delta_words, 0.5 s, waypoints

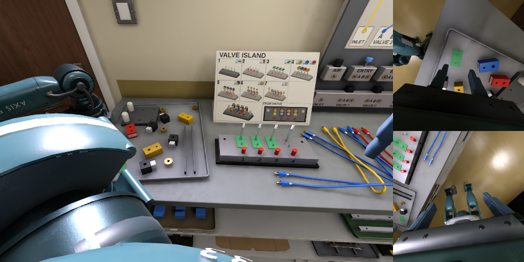R 264 147 101, 0 100 0, 70 0 -72, 110. L -265 356 347, 0 100 0, -26 0 97, 48. Base. Head 46 40. Camera 1353, 0 64 77, 100 0 0

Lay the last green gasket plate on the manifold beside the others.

L right 3 down 82 near 6 ccw 1 B500500500 E499500
